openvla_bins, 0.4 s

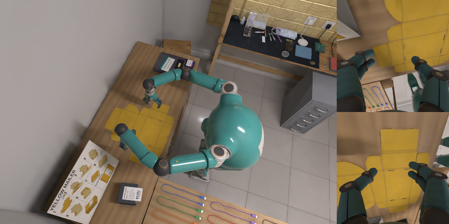R -112 -56 1608, 8 52 85, 95 23 -23, 70, tips 0 -44 146, 12 43 147, -12 43 147. L -249 187 1413, 3 39 92, 54 -78 31, 83, tips 0 51 145, 12 -49 147, -12 -49 147. Base. Camera 1510, 4 -47 -88

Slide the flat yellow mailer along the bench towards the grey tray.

128 128 128 128 128 128 142 128 128 128 128 128 128 128 128 128 128 128 128 128 128 128 168 128 128 128 128 128 128 128 128 128 134 120 120
